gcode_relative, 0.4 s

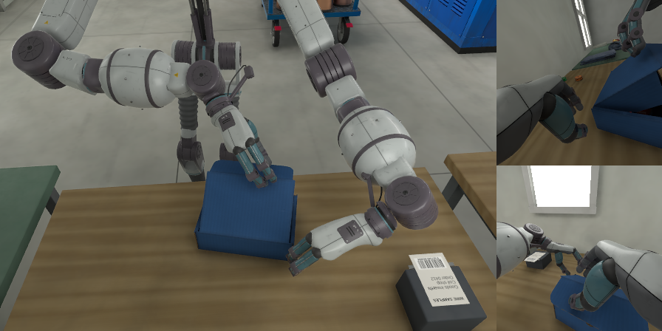R 623 284 980, 15 57 -81, 96 10 25, 55, tips 21 20 154, 30 96 155, 6 95 155. L 785 381 870, -6 -40 -92, -60 75 -28, 34, tips 21 -31 153, 30 -85 154, 6 -85 154. Base. Camera 1181 303 1542, -71 -8 -70, -10 99 -1

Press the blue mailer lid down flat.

T2 G91 G1 X-2.0 Y-0.5 Z-1.6 A0.0 B0.0 C0.0 S33.4
